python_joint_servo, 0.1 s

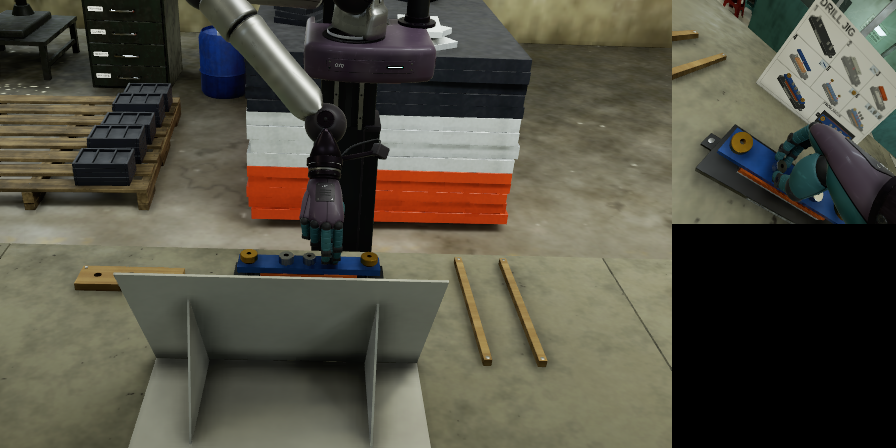R joints 56 84 53 110 34 -41 -91, 534 -46 73, 0 0 -100, 100 0 0, 12, tips 15 33 124, 23 60 125, 5 59 126, -10 43 56, -22 42 51. Torso joints 859. Base. Camera 1648 -75 771, -87 3 -49, 1 100 4
arm.servo_j([0.978, 1.472, 0.929, 1.915, 0.590, -0.714, -1.592])
arm.gripper.move(0.012)
arm.move_thumb(0.015, 0.033, 0.124)
arm.move_index(0.023, 0.060, 0.125)
arm.move_middle(0.005, 0.059, 0.126)
arm.move_ring(-0.010, 0.043, 0.056)
arm.move_little(-0.022, 0.042, 0.051)
torso.move(0.859)
base.move(0.000, 0.000, 0.000)

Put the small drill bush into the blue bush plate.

arm.servo_j([0.976, 1.481, 0.925, 1.909, 0.579, -0.714, -1.588])
arm.gripper.move(0.011)
arm.move_thumb(0.015, 0.032, 0.124)
arm.move_index(0.023, 0.061, 0.125)
arm.move_middle(0.005, 0.060, 0.126)
arm.move_ring(-0.010, 0.043, 0.055)
arm.move_little(-0.021, 0.041, 0.051)
